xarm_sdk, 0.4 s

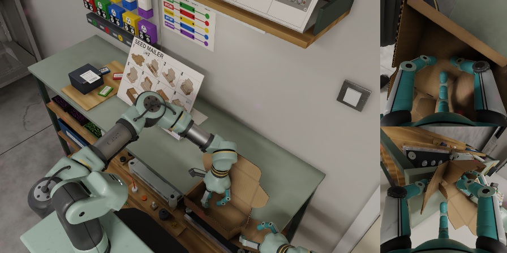R 439 -159 71, 20 71 -67, 18 65 74, 61, tips 0 -40 147, 32 19 147, -33 19 146. L 478 48 20, -18 0 -98, 50 86 -9, 33, tips 0 24 146, 21 -12 146, -22 -12 146. Base. Camera -66 -347 1106, 51 47 -72, 68 -73 0
right.set_servo_cartesian([439.4, -158.6, 71.1, 132.4, -0.1, 164.3])
right.set_gripper_position(363)
right.move_thumb(0.0, -39.7, 146.6)
right.move_index(32.4, 18.8, 146.6)
right.move_middle(-32.8, 18.9, 146.4)
left.set_servo_cartesian([477.8, 47.5, 20.1, -174.6, -9.2, 149.2])
left.set_gripper_position(198)
left.move_thumb(0.0, 24.2, 146.3)
left.move_index(21.1, -12.4, 146.4)
left.move_middle(-21.6, -12.4, 146.3)
base.move(0.0, 0.0, 0.0)

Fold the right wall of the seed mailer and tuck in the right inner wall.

right.set_servo_cartesian([446.9, -150.1, 90.3, 127.6, 0.0, 168.3])
right.set_gripper_position(358)
right.move_thumb(0.0, -36.7, 147.0)
right.move_index(32.7, 19.1, 146.7)
right.move_middle(-32.9, 19.2, 146.7)
left.set_servo_cartesian([475.8, 47.9, 12.6, -174.0, -10.0, 149.0])
left.set_gripper_position(230)
left.move_thumb(0.0, 28.1, 147.5)
left.move_index(21.3, -12.3, 146.4)
left.move_middle(-25.4, -13.4, 148.3)
